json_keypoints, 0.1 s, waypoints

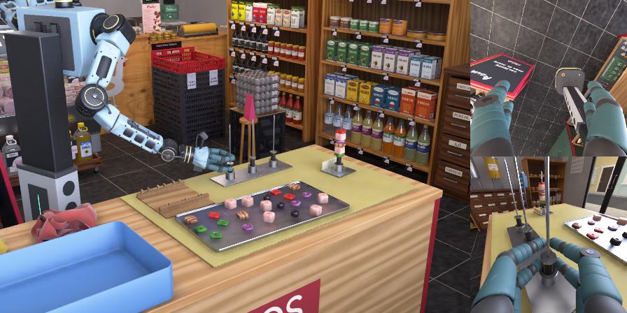R 165 -630 75, 60 -76 -23, -78 -62 0, 3, tips 19 -11 129, 19 8 129, -19 14 131, -19 -15 131. L 419 342 382, 0 0 -100, 0 -100 0, 112, tips 19 66 131, 19 -66 131, -19 -66 131, -19 66 131. Base. Camera -1354 -1589 751, 80 49 -34, 53 -85 0
{"right": {"points": [92.9, -538.8, 102.7, 174.1, -623.4, 74.7, 156.4, -637.4, 74.7], "thumb": [18.6, -10.8, 129.1], "index": [18.6, 8.0, 128.6], "middle": [-18.6, 14.0, 130.8], "ring": [-18.6, -14.9, 130.5]}, "left": {"points": [418.9, 342.1, 502.3, 418.6, 276.1, 382.4, 418.6, 407.8, 382.2], "thumb": [18.6, 66.1, 131.0], "index": [18.6, -66.1, 131.0], "middle": [-18.6, -66.1, 131.0], "ring": [-18.6, 66.1, 131.0]}, "base": [0.0, 0.0, 0.000]}

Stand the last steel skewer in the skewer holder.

{"right": {"points": [93.0, -539.2, 103.8, 176.7, -621.5, 75.1, 153.9, -639.5, 75.1], "thumb": [18.6, -15.3, 129.6], "index": [18.6, 13.5, 129.1], "middle": [-18.6, 12.5, 129.3], "ring": [-18.6, -13.4, 129.0]}, "left": {"points": [419.1, 341.9, 502.2, 418.9, 275.9, 382.3, 419.0, 407.6, 382.2]}}
